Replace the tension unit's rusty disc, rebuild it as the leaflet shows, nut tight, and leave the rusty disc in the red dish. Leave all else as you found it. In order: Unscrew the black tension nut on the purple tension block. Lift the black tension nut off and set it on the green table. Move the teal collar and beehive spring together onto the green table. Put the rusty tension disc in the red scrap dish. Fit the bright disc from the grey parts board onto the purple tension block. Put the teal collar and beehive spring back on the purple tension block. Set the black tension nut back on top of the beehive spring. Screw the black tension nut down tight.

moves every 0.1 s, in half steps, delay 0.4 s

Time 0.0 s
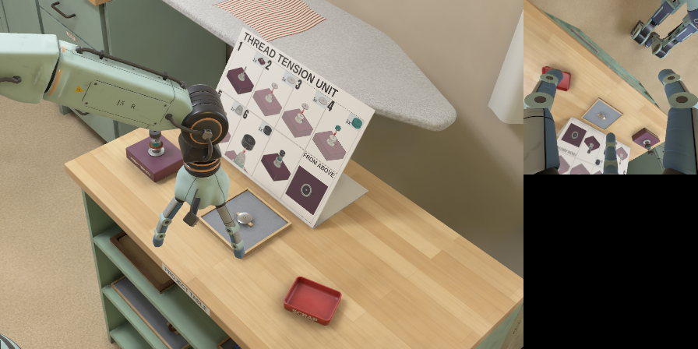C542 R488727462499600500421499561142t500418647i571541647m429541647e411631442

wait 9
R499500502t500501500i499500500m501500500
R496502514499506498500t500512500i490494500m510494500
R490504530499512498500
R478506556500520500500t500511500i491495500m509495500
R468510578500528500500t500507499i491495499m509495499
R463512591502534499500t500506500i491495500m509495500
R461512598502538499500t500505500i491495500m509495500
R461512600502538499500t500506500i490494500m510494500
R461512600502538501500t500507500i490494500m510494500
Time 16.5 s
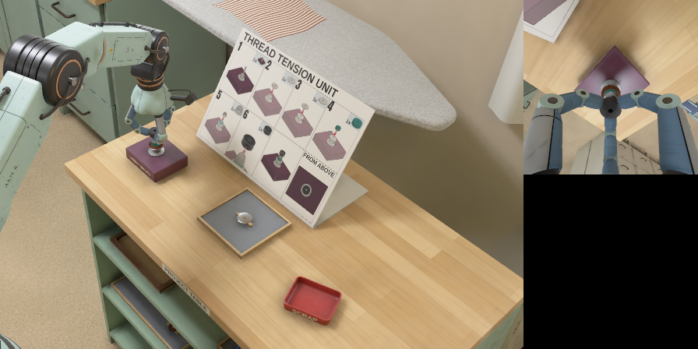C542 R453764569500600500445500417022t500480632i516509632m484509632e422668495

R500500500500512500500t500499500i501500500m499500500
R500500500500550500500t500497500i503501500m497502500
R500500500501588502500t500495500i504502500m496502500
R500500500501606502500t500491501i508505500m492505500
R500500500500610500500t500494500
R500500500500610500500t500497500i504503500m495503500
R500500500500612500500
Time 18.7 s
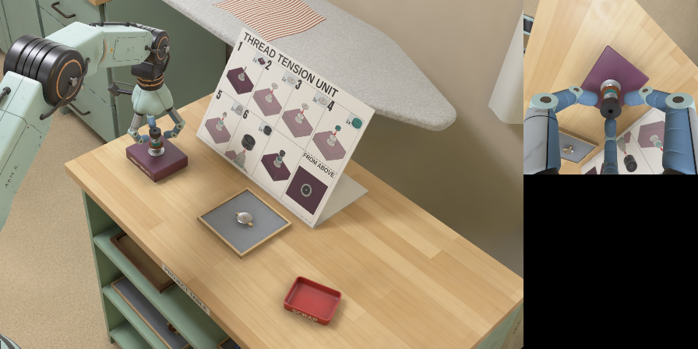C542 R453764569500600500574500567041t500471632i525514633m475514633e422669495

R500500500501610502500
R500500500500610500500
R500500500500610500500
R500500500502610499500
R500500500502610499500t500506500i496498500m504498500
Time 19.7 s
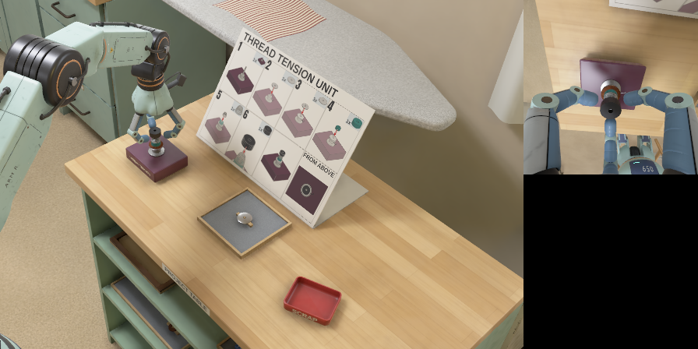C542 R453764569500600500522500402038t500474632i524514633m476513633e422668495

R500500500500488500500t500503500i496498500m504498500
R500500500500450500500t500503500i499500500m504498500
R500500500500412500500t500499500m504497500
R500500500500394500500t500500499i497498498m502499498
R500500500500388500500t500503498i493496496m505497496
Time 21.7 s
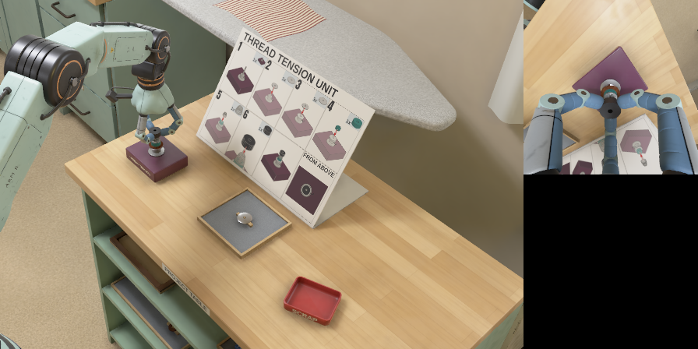C542 R453764569500600500533500595022t500480632i516509632m484509632e422669495

R500498500499390498500
R500498500499388498500
R500498500500392500500
R500498500500390500500
R500498500499390498500
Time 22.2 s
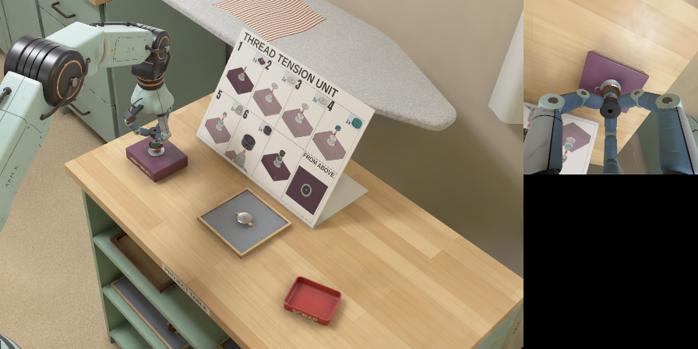C542 R453764569500600500435500576022t500480632i517509632m484509632e422669495

R500498500499390498500
R500498500498390501500
R500498500498392501500
R500498500500398500500
R500498500500436500500
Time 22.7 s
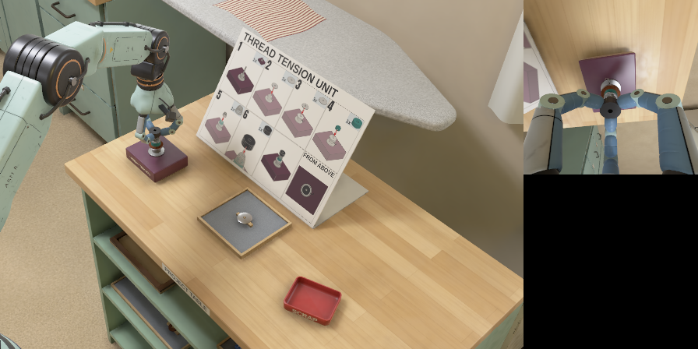C542 R453764569500600500402500482022t500480632i517509632m484509632e421668495

R501498502500476500500
hold
hold
R500498500500504500500t500503498i493496496m506496496
R500500500500512500500t500501500i498499499m502499499
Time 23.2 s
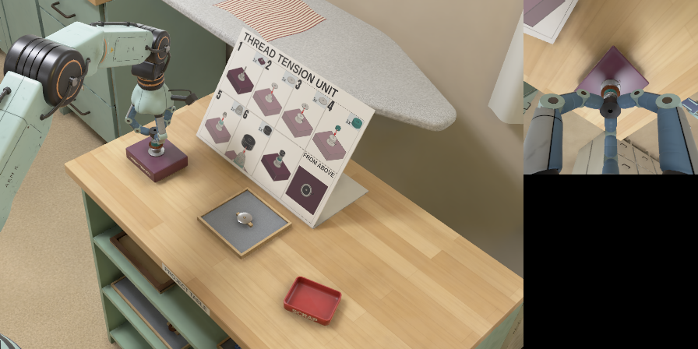C542 R453764569500600500444499417022t500480632i517509632m484509632e422669495

R500500500502550499500t500499500i501501500m499501500
R500500500502590499500t500497500i503502500m497502500
R500500500500608500500t500495500i504502500m496502500
R500500500500608500500t500491500i508505500m491504500
R500500500501610502500t500494500i506504500m493503500
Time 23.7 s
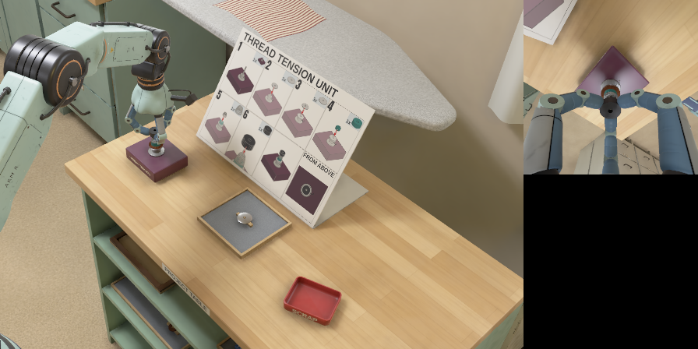C542 R453764569500600500438500421023t500480632i517509633m484510632e422669495

R500500500501612502500i504503500
R500500500500612500500i501501500m499501500
R500500500500610500500
R500500500501610502500t500500501
R500500500502610501500
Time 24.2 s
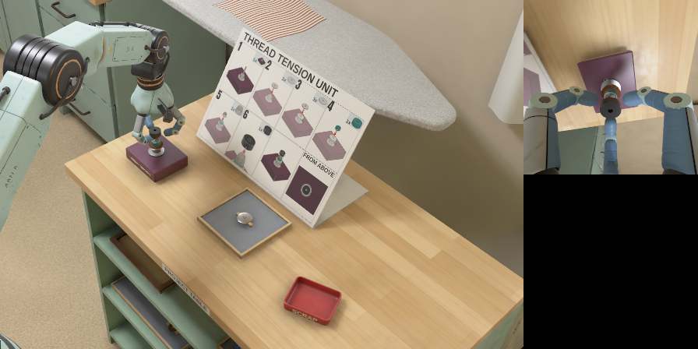C542 R453764569500600500401500511040t500472632i524514633m476514633e422668495

R500500500502610499500
R500500500500612500500
R500500500501610502500
R500500500501610502500
R500500500500610500500
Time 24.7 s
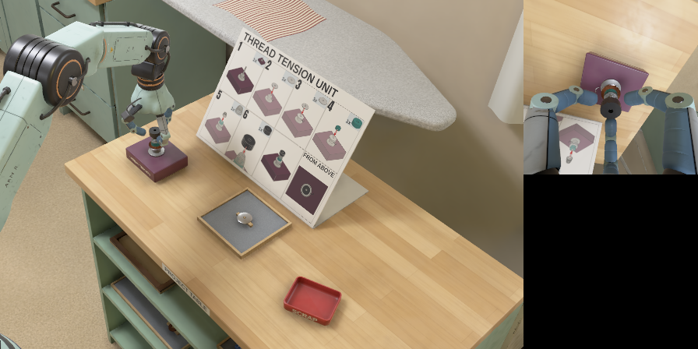C542 R453764569500600500459500591041t500471633i525514633m475514633e422668495

R500500500500612500500
R500500500502610499500
R500500500502610499500
R500500500502612501500
R500500500501610502500
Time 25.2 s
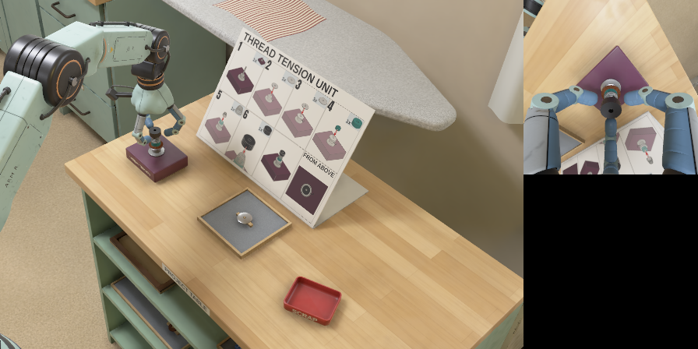C542 R453764569500600500558500581041t500471633i525514633m476514633e422669495

R500500500500610500500
R500500500500610500500
R500500500502610499500
R500500500502608499500
R498500501502612501500
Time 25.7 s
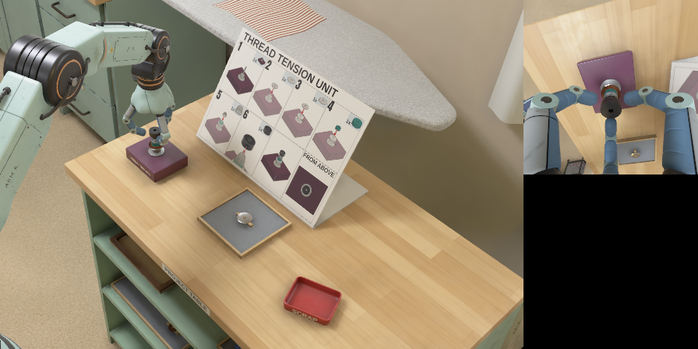C542 R453764569500600500600500490041t500471633i525514633m476514633e422669495

R500500500501610502500t500506500i496498500m504497500
R500500500500612500500
R500500500500604500500i496498500m504497500
R500500500500562500500t500503500i496497500m504498500
Rt500503500i496497500m504498500
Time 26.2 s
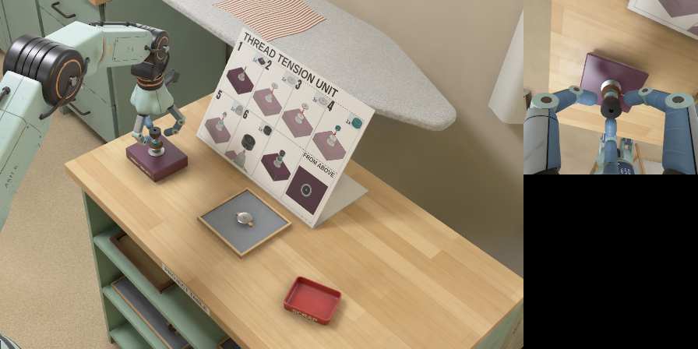C542 R453764569500600500542500409041t500471633i525514633m476514633e422668495

R500500500500500500500i496497500m504498500
R500500500500488500500t500503500i495498500m504498500
R500500500500450500500t500504500i498499500m504498500
R500500500500410500500t500500499i498499499m502499499
R500500500500394500500t500502497i495497496m505497496
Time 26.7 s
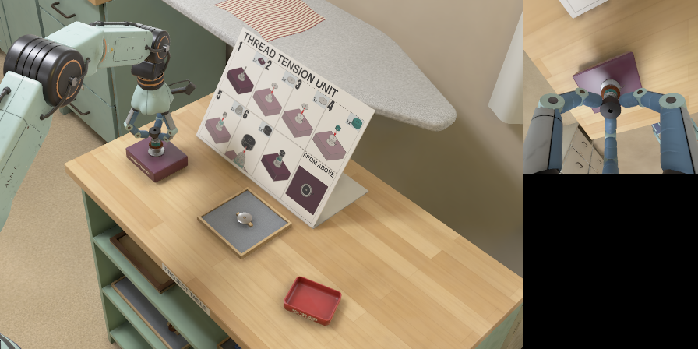C542 R453764569500600500485500401028t500478633i520511633m481511633e422669495

R500500500499392498500t500505496i491495494m508495494
R500500500499390498500t500506496i491494494m509495494
R498498501500390500500
R498498501498390501500i492495495
R500498500498392501500m508496495
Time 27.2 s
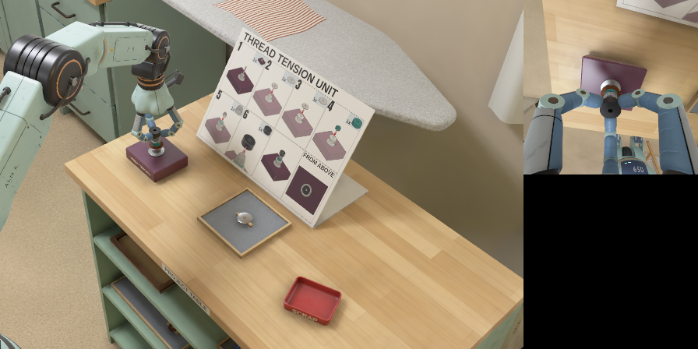C542 R453764569500600500550500413023t500480632i517510633m483509632e422668495

R500498500500390500500
R498498501500390500500
R498498501499390498500
R500498500499390498500
R500498500500390500500
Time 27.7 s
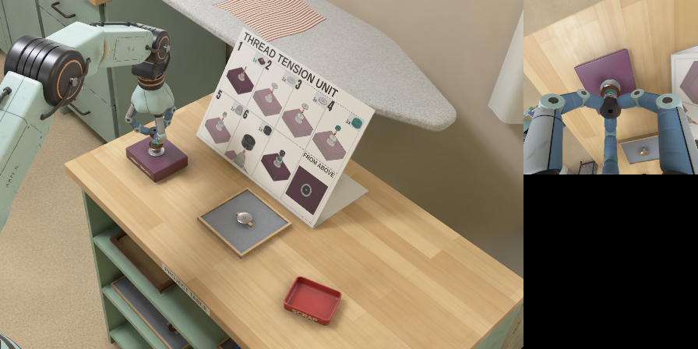C542 R453764569500600500599500489022t500481632i517509632m484509632e422669495

R500498500498390501500
R500498500498390499500
R500498500499390498500
R499498498500390500500
R500498500500392500500
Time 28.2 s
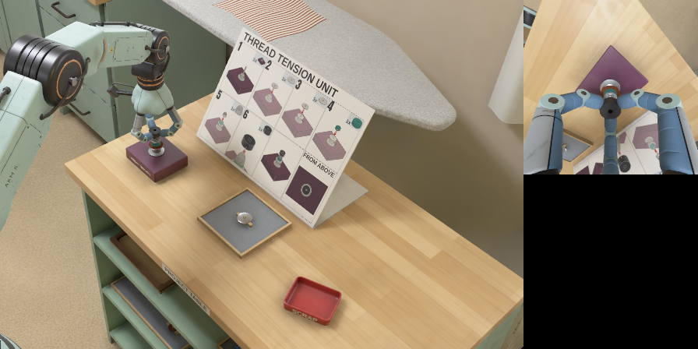C542 R453764569500600500552500586022t500481632i516509632m484509632e422668495

R500498500498390499500
R500498500499388498500
R500498500500390500500
R500498500500390500500
R500498500498390499500
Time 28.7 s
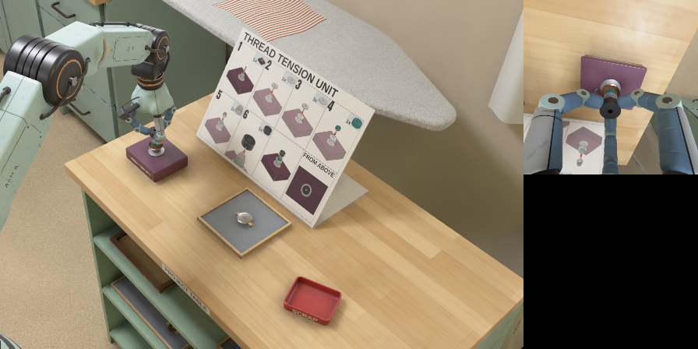C542 R453764569500600500452500588022t500480632i517509632m484509632e422668495

R500498500499390498500
R500498500500390500500
R500498500500392500500
R501498502499390498500
R500498500499398498500
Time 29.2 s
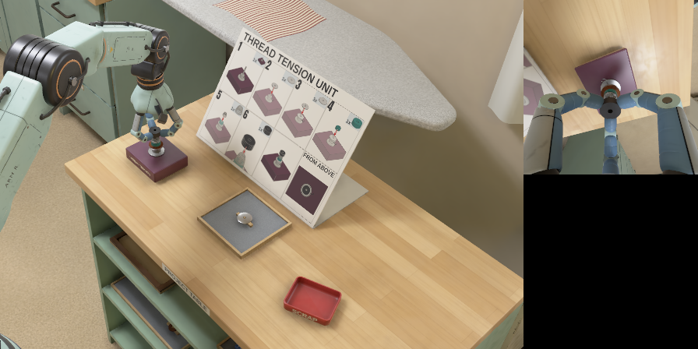C542 R453764569500600500400500503022t500480632i517509632m484509632e422668495

R500498500500434500500
hold
hold
Rt500502499i494497497m505497497
hold
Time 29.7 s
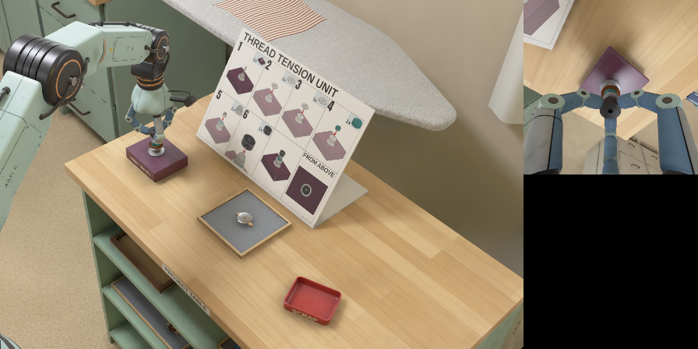C542 R453764569500600500441500419022t500480632i517509632m484509632e421668495

hold
Rt500502499i497499498m503498498
R501498502500510500500t500501500i499500500m501500500
R501498502500548500500t500498500i502501500m498501500
R500500500500588500500t500496500i503502500m497502500
R500500500500606500500t500491501i507504499m492504499
R500500500500608500500t500493500i507505499m492505499
R500500500501606502500i505503500m494503500
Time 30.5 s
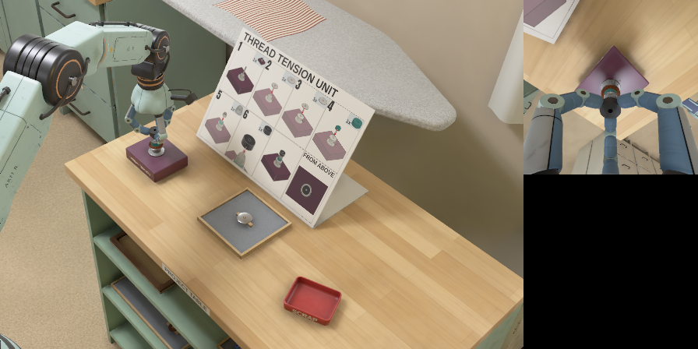C542 R453764569500600500442500419023t500480632i517509633m483509632e422668494

R500500500501608502500
R500500500500610500500m500500501
R500502500500608500500
R498502501502608499500
R500500500502608499500
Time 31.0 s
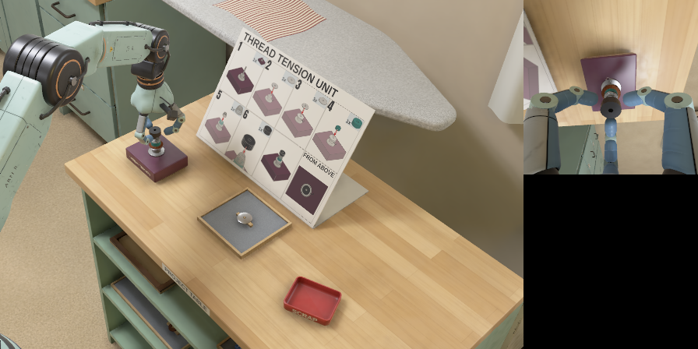C542 R453763569500600500400500498040t500472633i525514632m475514632e422668495

R500498500501610502500
R500500500501608502500
R500502500500608500500
R500500500500608500500
R500500500502608501500
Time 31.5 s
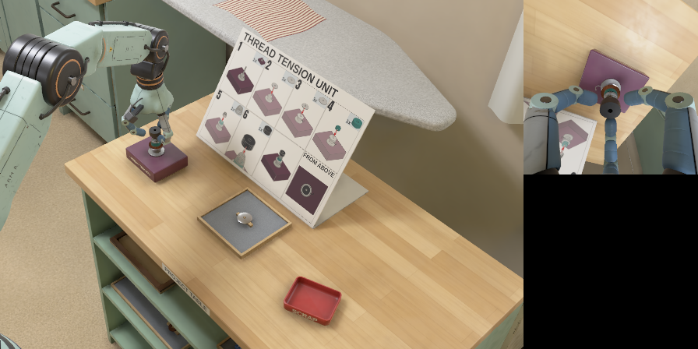C542 R453763569501600500448500585041t500471632i525514632m475514633e421668495

R500500500502610501500
R500500500500608500500
R500500500500608500500
R500500500502608499500
R499500498502610499500
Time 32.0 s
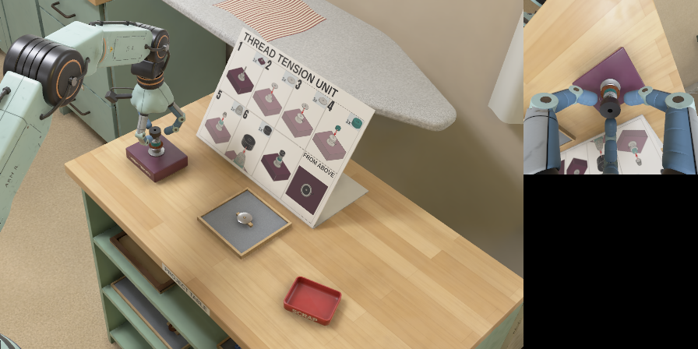C542 R453764569500600500547500588041t500471632i525514632m475514633e422668495

R500500500501610502500
R500500500501610502500
R500500500502608499500
R500500500502606499500
R500498500500608500500
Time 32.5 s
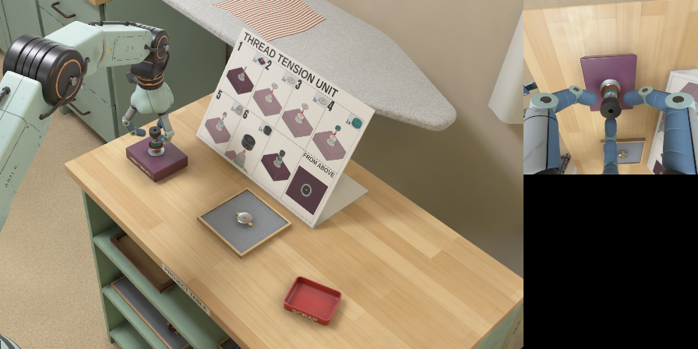C542 R453763569500600500599500516041t500471632i525514632m475514633e421668495

R500500500500608500500t500506500i496498500m504497500
R500500500502608499500
R500500500502600501500i496498500m505497500
R500500500501562502500t500503500i496498500m505498500
Rt500502500i496498500m505498500
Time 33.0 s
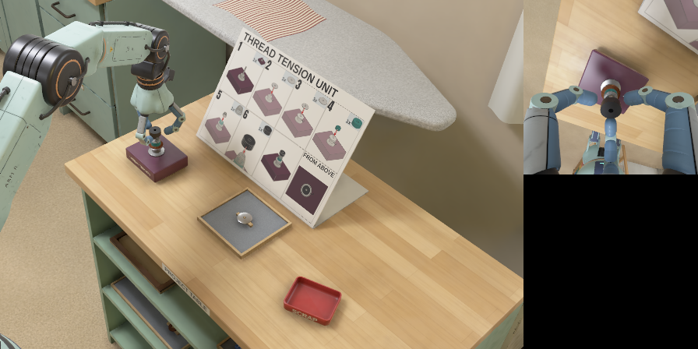C542 R453763569500600500555500417041t500471632i525514632m475514633e422668495

R500500500500498500500t500502500i496498500m505498500
R500500500499488498500t500503500i496498500m505497500
R500500500499452498500t500504500i499500500m502499500
R501500502500412500500t500501500m500500499
R500500500500394500500t500501499i496498498m504498497
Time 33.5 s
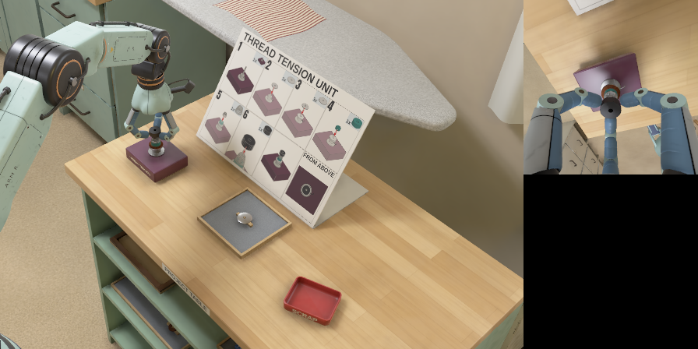C542 R453763569500600500491500400028t500478633i520511633m482511633e422668495

R500500500498390501500t500503497i492495495m508495494
R500500500498390499500t500505496i490494493m511494493
R500500500500390500500i491494494
R500498500500392500500i492495495m510495494
R500498500500392500500
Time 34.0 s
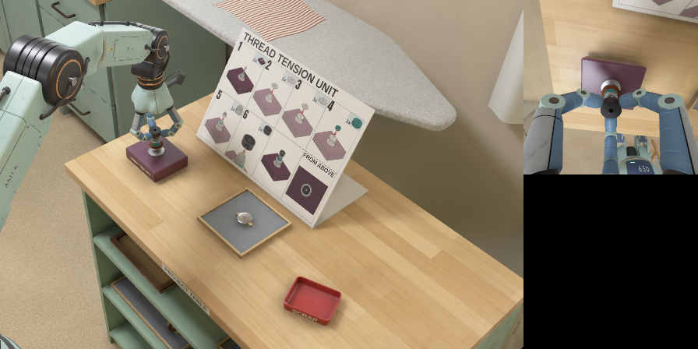C542 R453763569500600500535500406025t500480633i518511633m483510633e421668494

R498498501500392500500
R498498501499392498500
R498498501499390498500
R500498500498390501500
R500498500498392501500
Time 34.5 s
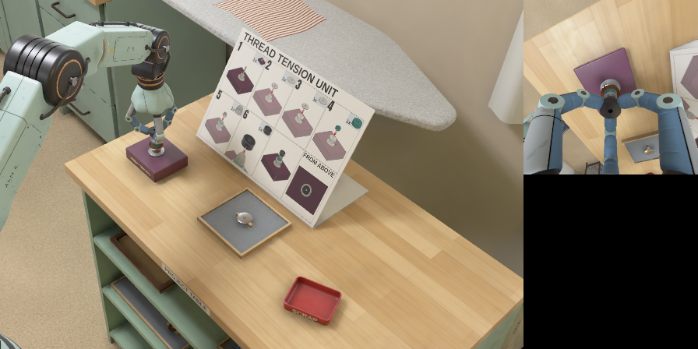C542 R453764569500600500600500494022t500480631i517509632m484509632e422668495

R500498500499392498500
R498498501499390498500
R498498501498392501500
R499498498498392501500
R499498498500392500500
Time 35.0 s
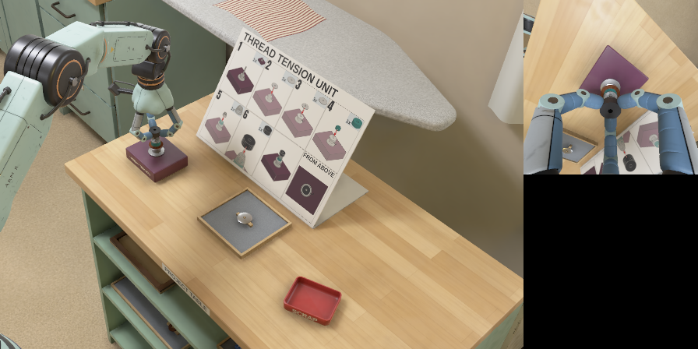C542 R453764569500600500558500582022t500480631i517509632m484509632e422669495

R500498500499390498500
R500498500499390498500
R500498500500392500500
R500498500500390500500
R500498500499392498500
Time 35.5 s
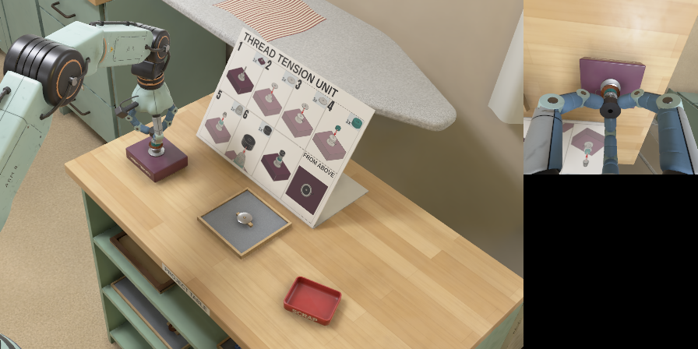C542 R453764569500600500460500592022t500480632i517509632m484509632e422668495

R500498500499392498500
R500498500498390499500
R502498499498392499500
R500500500500390500500i491497496m510496495
R500498500500400500500
